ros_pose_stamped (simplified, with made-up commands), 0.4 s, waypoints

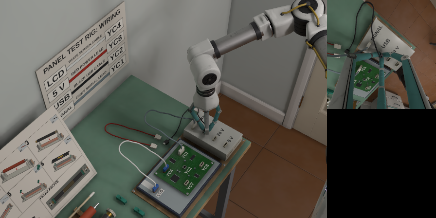R 472 -239 78, -8 -3 -100, -100 6 8, 6, tips 0 -12 198, 5 5 201, -7 4 202. Base. Camera 142 731 1437, 29 -56 -78, -89 -46 0
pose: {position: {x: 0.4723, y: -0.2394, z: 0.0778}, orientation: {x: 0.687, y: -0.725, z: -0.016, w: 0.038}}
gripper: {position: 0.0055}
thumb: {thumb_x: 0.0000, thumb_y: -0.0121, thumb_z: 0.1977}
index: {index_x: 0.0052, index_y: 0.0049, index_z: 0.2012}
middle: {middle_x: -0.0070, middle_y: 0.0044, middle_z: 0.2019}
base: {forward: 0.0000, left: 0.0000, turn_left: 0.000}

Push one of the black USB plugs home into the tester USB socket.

pose: {position: {x: 0.4701, y: -0.2398, z: 0.0757}, orientation: {x: 0.686, y: -0.726, z: -0.021, w: 0.047}}
gripper: {position: 0.0000}
thumb: {thumb_x: 0.0000, thumb_y: 0.0041, thumb_z: 0.1916}
index: {index_x: 0.0048, index_y: -0.0024, index_z: 0.1984}
middle: {middle_x: -0.0043, middle_y: -0.0015, middle_z: 0.1986}
base: {forward: -0.0001, left: 0.0002, turn_left: 0.000}
